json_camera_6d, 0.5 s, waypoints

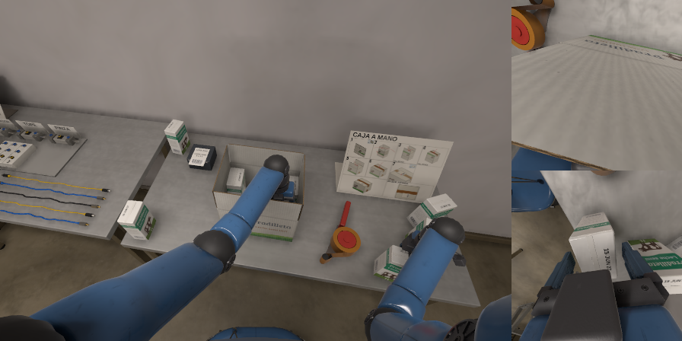R 508 301 812, 0 62 78, 38 -72 58, 90. L 100 130 898, 16 63 76, -97 -4 24, 63. Base. Head 0 52. Camera 975, 0 -62 -78
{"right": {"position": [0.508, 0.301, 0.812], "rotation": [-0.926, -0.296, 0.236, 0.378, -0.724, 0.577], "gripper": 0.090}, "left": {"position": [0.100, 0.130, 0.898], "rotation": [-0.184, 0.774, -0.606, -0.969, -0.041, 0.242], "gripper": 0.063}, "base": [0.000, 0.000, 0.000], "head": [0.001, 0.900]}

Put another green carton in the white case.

{"right": {"position": [0.508, 0.302, 0.811], "rotation": [-0.922, -0.304, 0.238, 0.386, -0.726, 0.569], "gripper": 0.050}, "left": {"position": [0.103, 0.148, 0.918], "rotation": [-0.184, 0.772, -0.609, -0.971, -0.046, 0.235], "gripper": 0.075}, "base": [0.000, 0.000, 0.000], "head": [0.000, 0.899]}
